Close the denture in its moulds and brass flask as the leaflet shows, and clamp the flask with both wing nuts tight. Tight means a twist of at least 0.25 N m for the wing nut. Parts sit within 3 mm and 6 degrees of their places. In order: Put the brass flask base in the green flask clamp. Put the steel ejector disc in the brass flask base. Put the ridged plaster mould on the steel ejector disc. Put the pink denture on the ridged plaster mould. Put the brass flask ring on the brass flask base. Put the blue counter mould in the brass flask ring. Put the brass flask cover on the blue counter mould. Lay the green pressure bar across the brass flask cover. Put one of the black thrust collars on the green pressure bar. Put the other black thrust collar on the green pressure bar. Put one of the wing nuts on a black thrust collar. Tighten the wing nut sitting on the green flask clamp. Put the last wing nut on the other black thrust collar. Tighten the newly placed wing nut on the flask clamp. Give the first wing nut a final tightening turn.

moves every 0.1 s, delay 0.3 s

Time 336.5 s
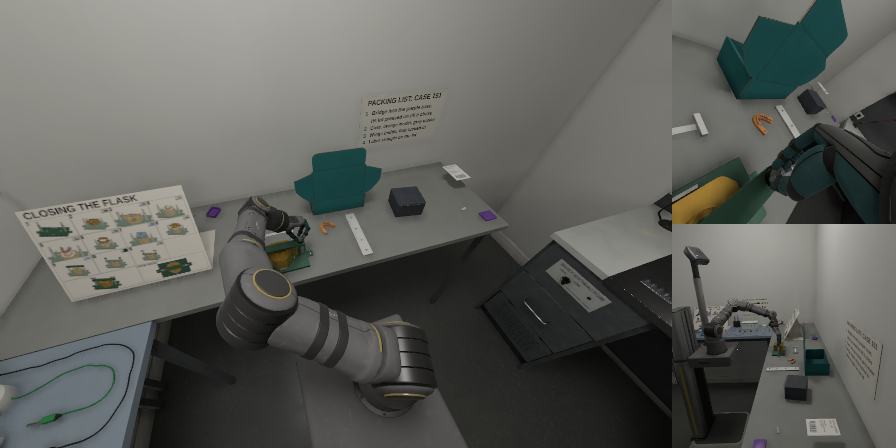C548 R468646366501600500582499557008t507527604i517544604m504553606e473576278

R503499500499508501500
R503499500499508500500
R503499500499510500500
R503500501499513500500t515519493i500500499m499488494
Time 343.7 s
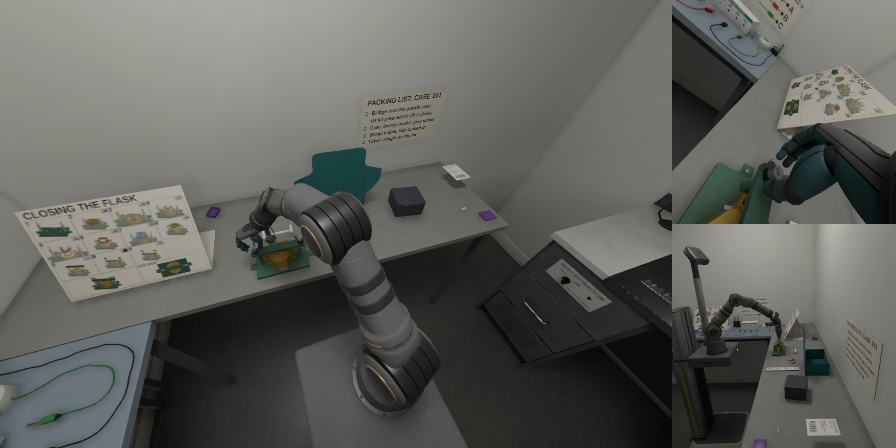C548 R433646353501600500400501498028t513519605i518560605m504560605e500561302

Rt500504500i500494500m500495500
Rt500504500i500494500m500495500
Rt500504500i500494500m500495500
Rt500505500i500494500m500499500
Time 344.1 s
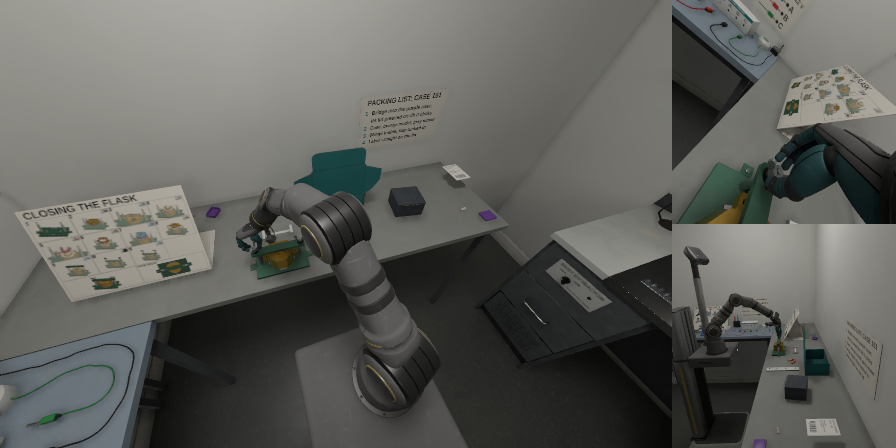C548 R433646353501600500400501498018t513524605i518556605m504554605e500561302

Rt500500499i500493500
Rt500506498i500495498m500497498
Rt501512496i499492497m500494498
Rt501516494i499491495m500493497
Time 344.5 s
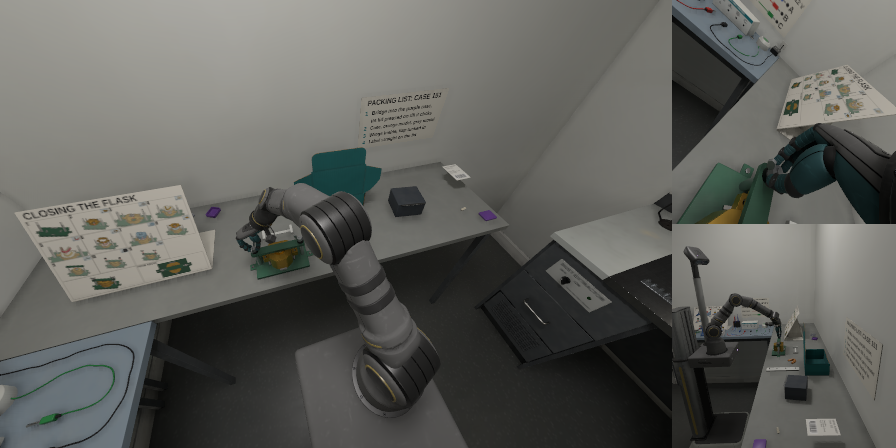C548 R433646353500600500400500498012t513527605i518551607m503552606e500561302

Rt501513496i499492497m500495498
R501499501500503500500
R500499501500510500500
R500500501500519501500i500491497
R500500501500527501500
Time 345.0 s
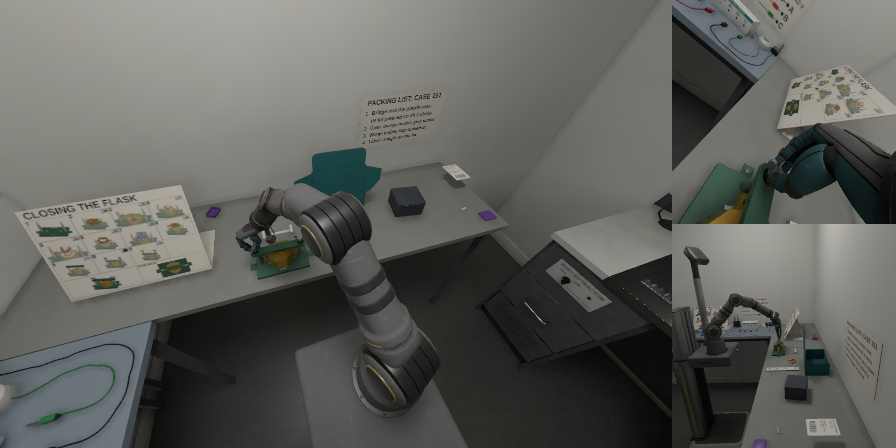C548 R433646353501600500400501499009t513529604i517550605m503551605e500561302

R499500500500533501500
R499499500500536500500
R499500500500537500500
R499500501500538500500t503513495i499494497m501493497
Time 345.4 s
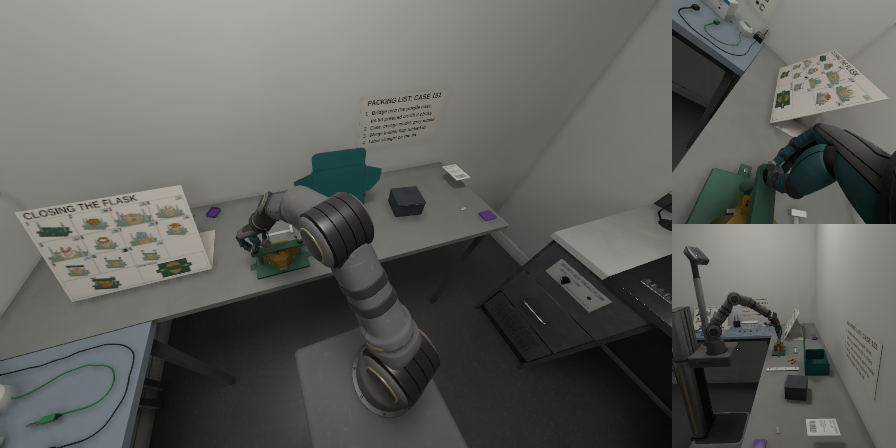C548 R433646353500600500403500523009t512528604i518549605m503551605e500558298

R499500501500537500500t505515495i499493497
R499500501500534500500t507517494i499493497m501492497
R499499502500531500500t508519493i499493497m500491496e469509462
R500499503500526500500m500490496
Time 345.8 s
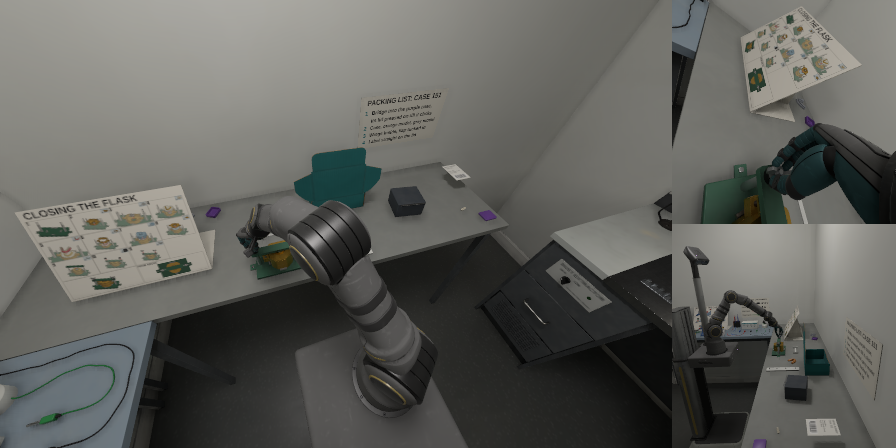C548 R432646353500600500420501560009t508528604i518547604m504552605e496556289

R500499503501523500500t507518494i499495498m500489496
R500499503501521500500
R501499503501519500500t511518493i500497499
R501499503500515500500
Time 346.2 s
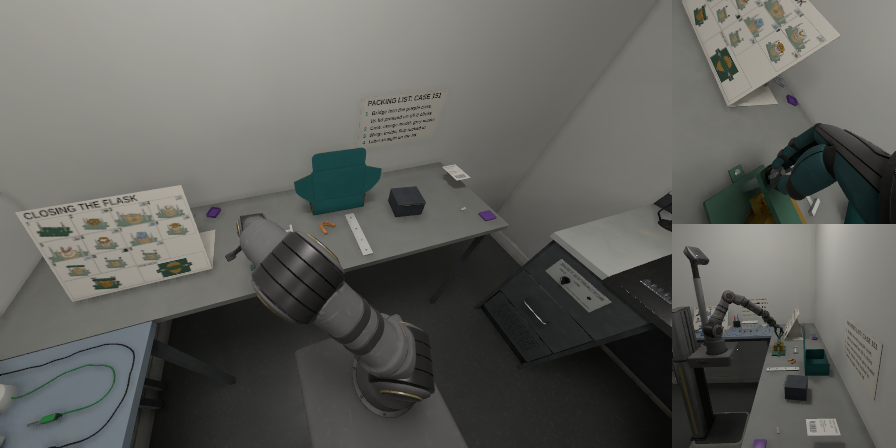C548 R432646353500600499442501582007t508528604i517544603m504553606e487559278

R502499503500511500500t513519493i500501500m500488495
R502499503500508500500t514519493m499490496
R502499503500507500500t515520492i499500500m499488495
R502499503500507500500
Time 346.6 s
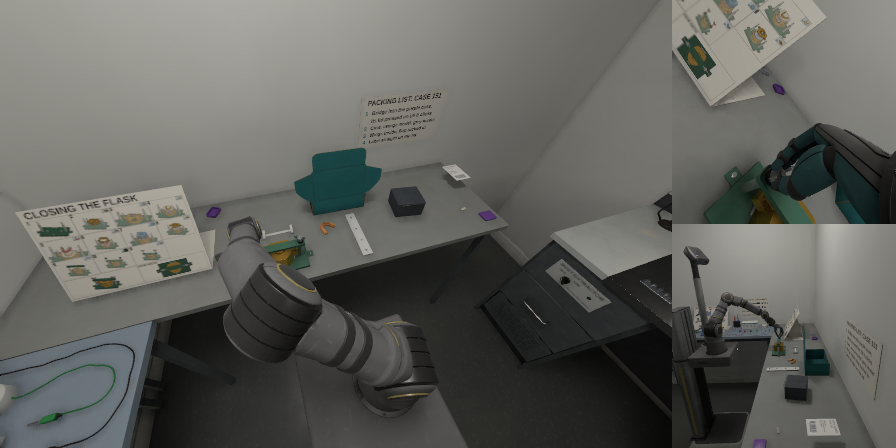C548 R432646353500600500457500590007t506528604i518542602m505553606e482563271

R502499503500508500500
R502500503500508500500t515521492m500487494
R502500503499508500500
R502500503499507500500
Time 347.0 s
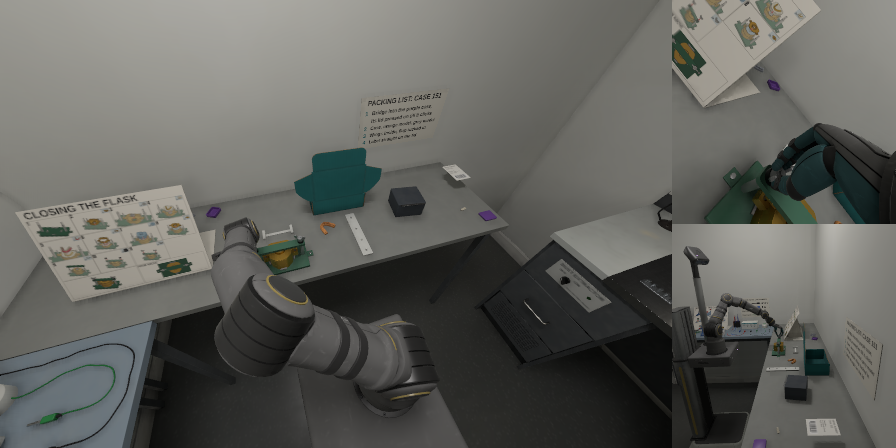C548 R432646353500600500463500593007t507528604i517542603m504553606e480565269

R502500503499507500500i500500501
R502500503500507500500
R502500503500509499500
R502499503500513499500
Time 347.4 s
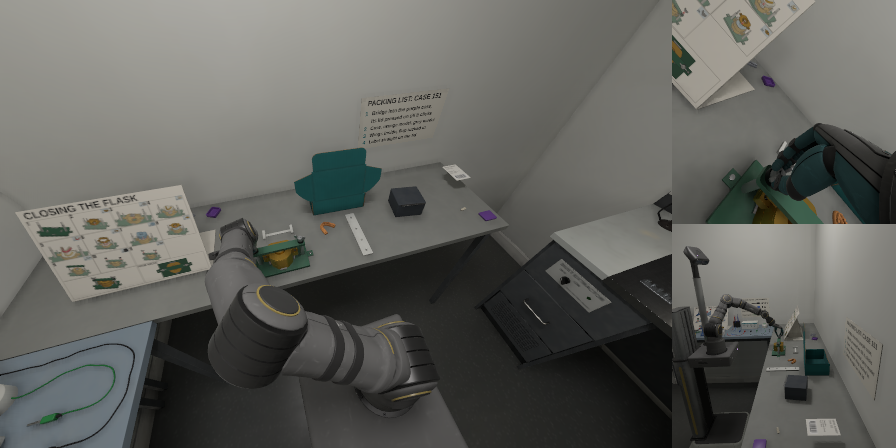C548 R431646354500600500470500595007t507528604i517542603m504553606e478568267

R502500503500517500500
R502500503499519500500e484526488
R502500503499520500500
R502500503499520500500
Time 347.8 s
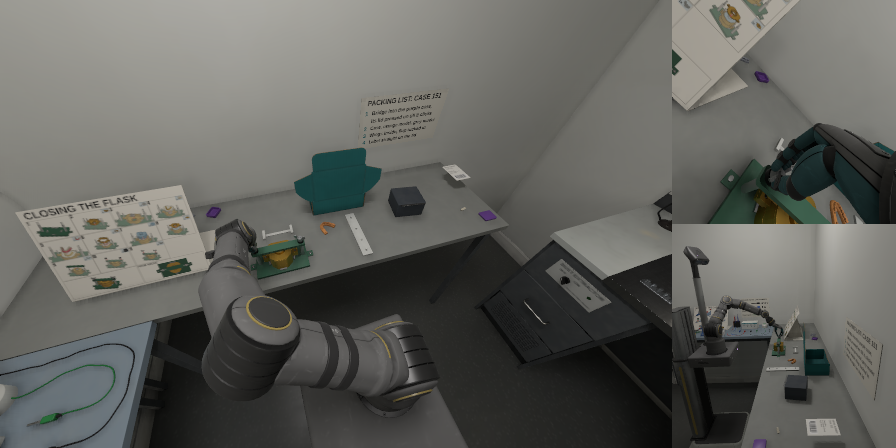C548 R431646354500600501480499598006t507528604i517542603m504553606e475572264

R502500503500520499500
R503500503500520499500
R503500503500520499500
R503500503499521500500
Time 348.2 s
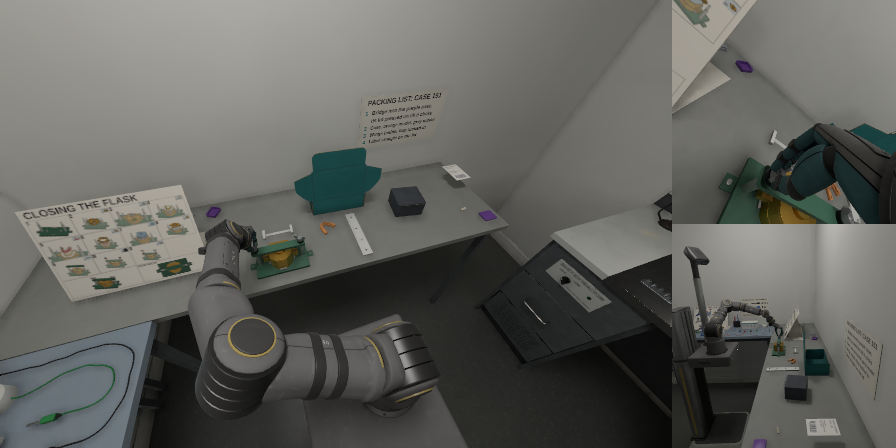C548 R431646354499600500501500600006t507528604i517542603m504553606e471579261

R503500503499521500500
R503500503499521500500
R503500503499519500500
R503500503499515500500
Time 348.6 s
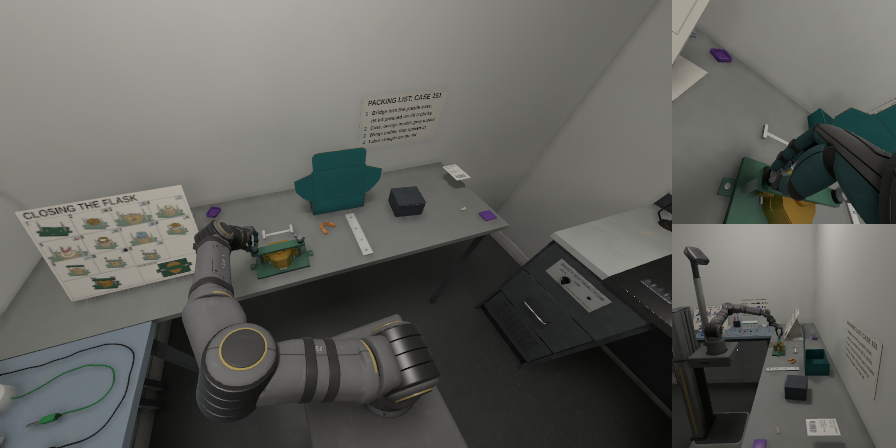C548 R431646354500600501521499598006t506528604i517541603m504553606e468585261

R503500502499512499500
R503500502499509499500
R503500502499509499500
R504500502499508500500
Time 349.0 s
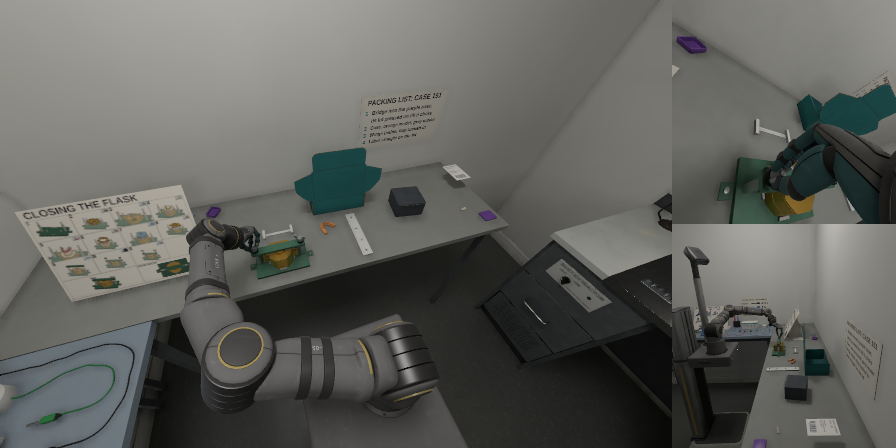C548 R431646355499600501537499593006t506528604i517541603m504553606e466589263

R501499501500499500500
R501499500500496500500
hold
hold
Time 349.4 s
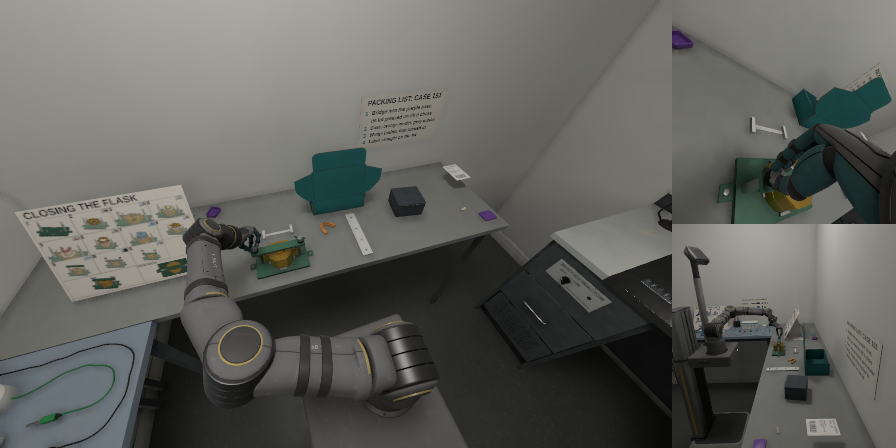C548 R431646355500600501543499590006t506528604i517541603m504553606e466590264

R501500501
Rt509512497m500492497
Rt501501500m500499500
Rt500499500i500501500m500501500
Rt501499500i500502500m500502500
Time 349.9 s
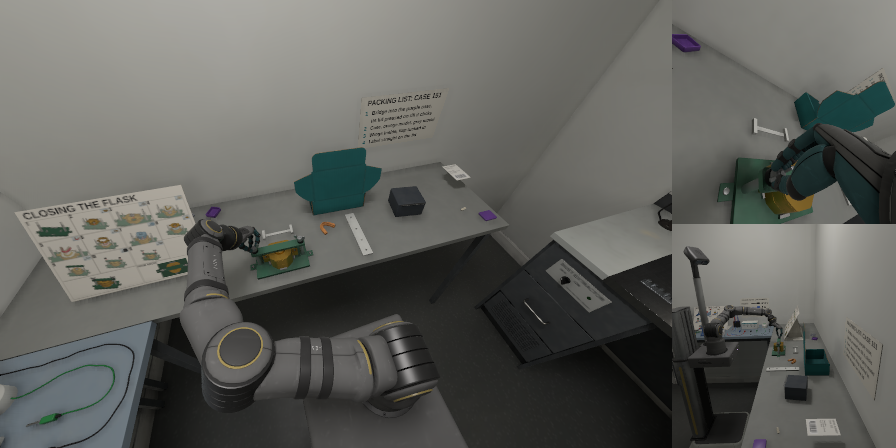C548 R431646355500600502538499592006t506529604i517542604m504553606e466589263

Rt502498499i500503500m500502499
Rt502498500i500504501m500503500
Rt504492500i500514501m500507499
Rt507486501i500518502m499513499
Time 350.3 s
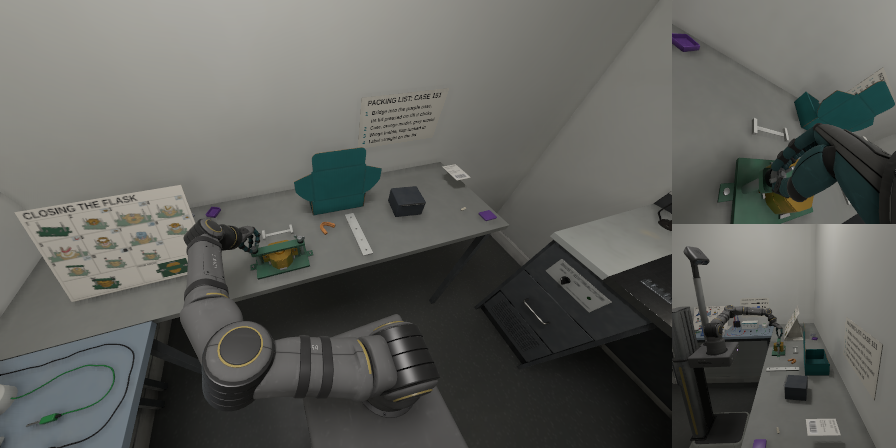C548 R431646355500600501539499592011t505526603i517543603m505556606e466590263

Rt508481500i500526500m499514498
Rt508484500i500517501m499508500
Rt503495500i500508500m500502500
Rt500501500m500499500
Rt498504500i500498500
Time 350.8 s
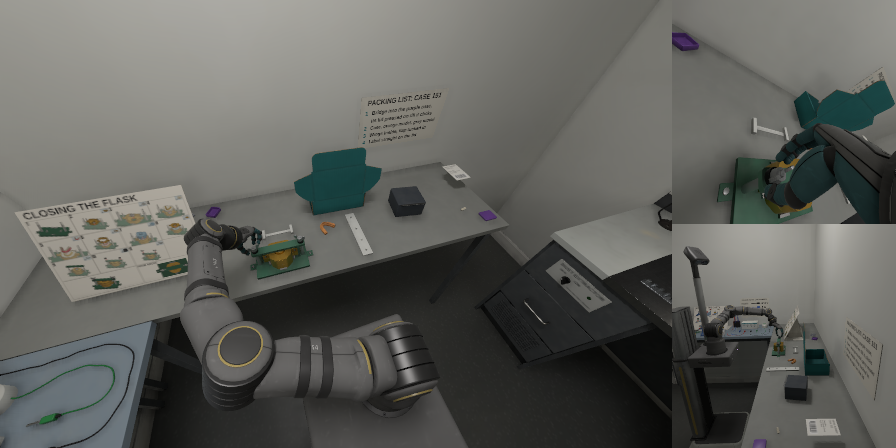C548 R431646355500600501539499592044t512510604i517565605m504569605e466590263

Rm500499500
R501494501
R501483501
R501469499500497500500
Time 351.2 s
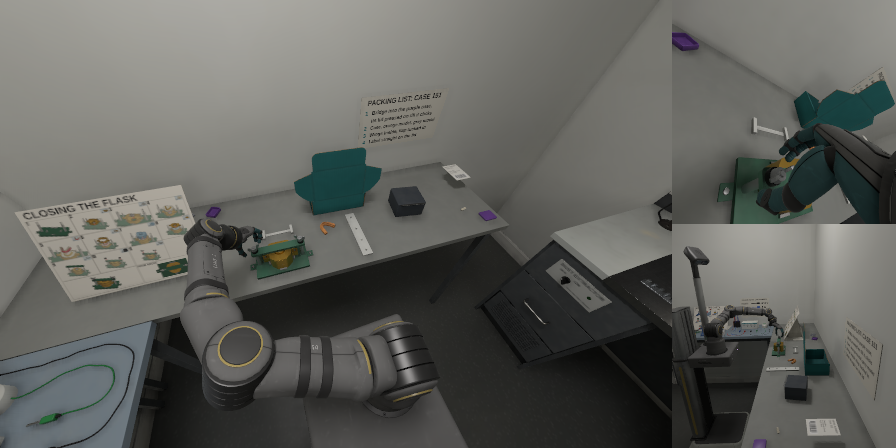C548 R431646355500600501539499592047t513509604i517569605m504569605e466590263

R502455496499489500500
R504449492499480500500
R505450489499471500500
R506456487499467499500e529456483
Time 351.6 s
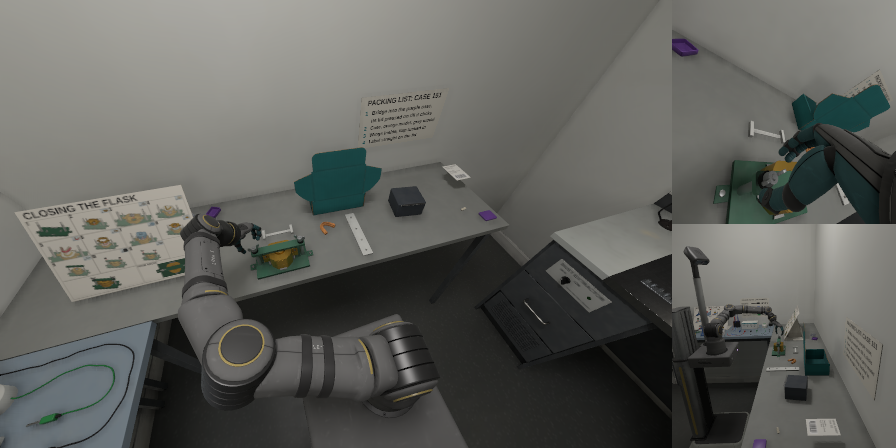C548 R431638354500600501536499593046t513510604i517568605m504569605e467586263

R506461487499466499500
R506467488499470499500
R505473491499475500500
R503481494500482500500
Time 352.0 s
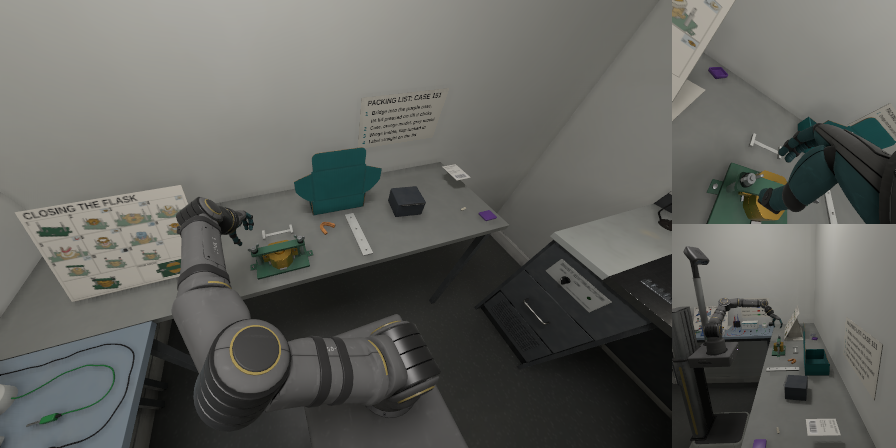C548 R432623350500600500504500600046t513510604i517568605m504569605e476571258

hold
hold
hold
hold
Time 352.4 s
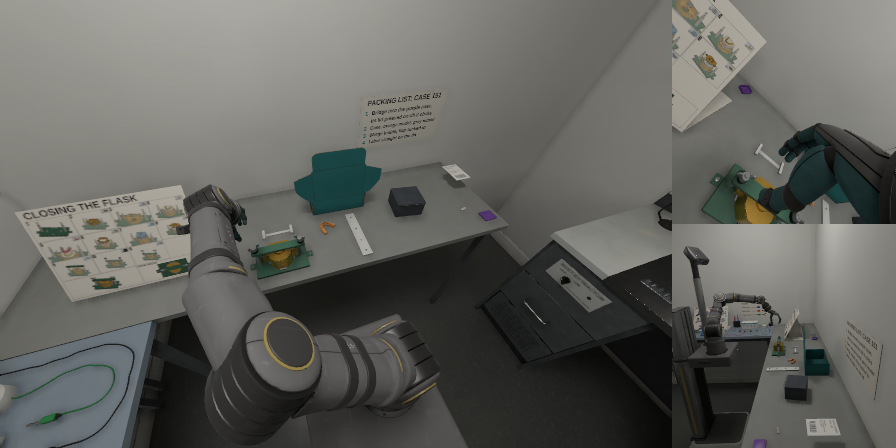C548 R433616348500600500480500598046t513510604i517568605m504569605e483563257

hold
hold
hold
hold
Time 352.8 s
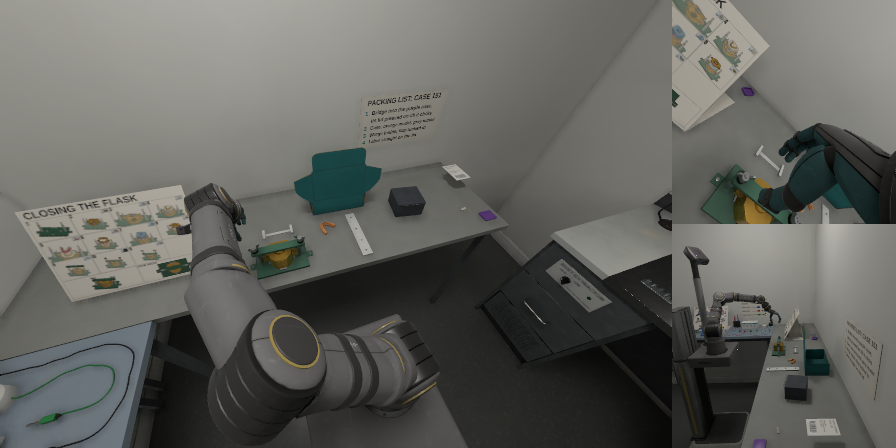C548 R433616348500600500480500598046t513510604i517568605m504569605e484562257

hold
hold
hold
hold
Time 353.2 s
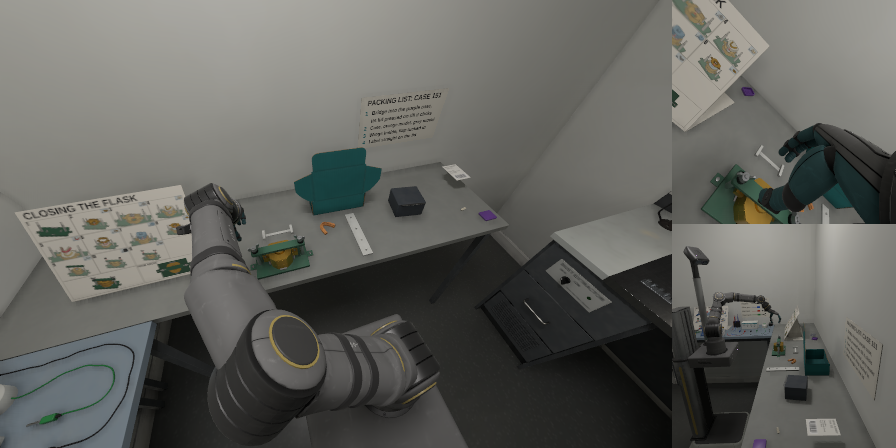C548 R433616348500600500480500598046t513510604i517568605m504569605e484562257

done
